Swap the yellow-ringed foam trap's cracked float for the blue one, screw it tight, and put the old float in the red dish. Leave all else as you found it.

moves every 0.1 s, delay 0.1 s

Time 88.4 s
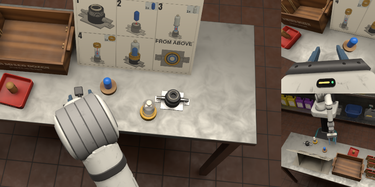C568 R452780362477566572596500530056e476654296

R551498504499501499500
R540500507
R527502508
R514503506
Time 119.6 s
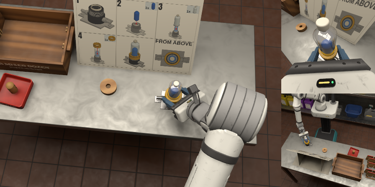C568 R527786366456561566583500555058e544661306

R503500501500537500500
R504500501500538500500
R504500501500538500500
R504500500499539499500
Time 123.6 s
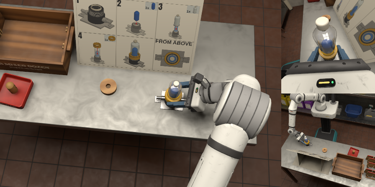C568 R526786364424561521527500596058e551670309

R501500504500535500495
R501500504500538499500
R502500503499538499500
R502500503499537499500
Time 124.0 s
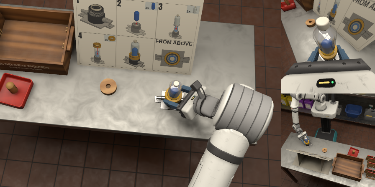C568 R527786366445561557572500570058e546662306

R503500502499537500500
R503500502499537500500
R503500501499538500500
R504500501500538500500
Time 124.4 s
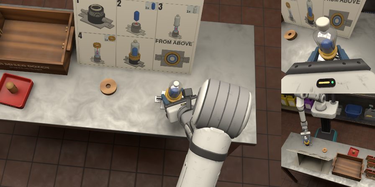C568 R528786366484561577598500520058e531659308

R504500501500538499500
R504500500500538499500
R504500499500539499500
R504500499500538499500
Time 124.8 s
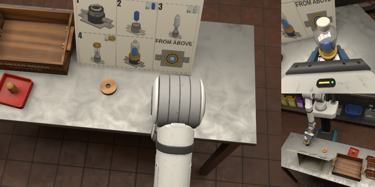C568 R529786367524561575595500470058e515659310

R504500498500537500500
R503500498500537500500
R503500497501538499500
R502500497501538499500
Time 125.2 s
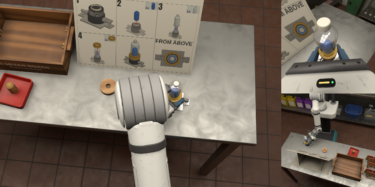C568 R531786366561562550563500423058e500662311

R502500497500538499500
R500501497500534500500
R500501498500524500500
R499501499500514500500
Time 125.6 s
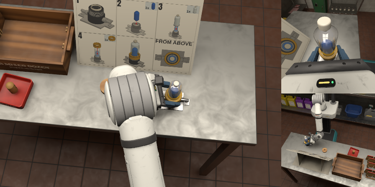C568 R531786364578561509512500401058e495670315

hold
hold
R499501501500494500510
R500501502500487500500
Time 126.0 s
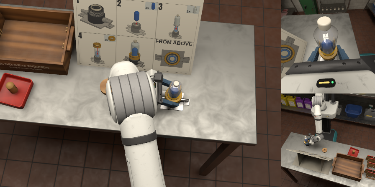C568 R531786364579561500500500400058e495672317

R500501503501476500500
R500499504501466500500
R499498503500462501500
R498499502499462501500
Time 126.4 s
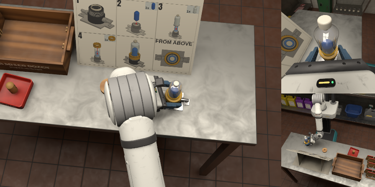C568 R531786366573561531539500408068e497664312

R498501503500462500500
R497500503500462500500
R497500502500462501500
R497499502500461501500
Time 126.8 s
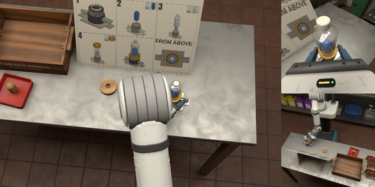C568 R530786366545561565583499444068e508660311

R496500502500461501500
R496500502501461501500
R496499502501460501500
R496499501501460501500
